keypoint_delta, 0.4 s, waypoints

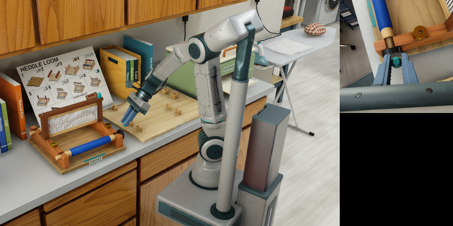R -146 904 1590, -53 79 -30, -50 0 87, 16. Base. Camera 1017, 2 47 88, 100 -5 0

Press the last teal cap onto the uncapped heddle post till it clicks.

R379443436481499528502499502
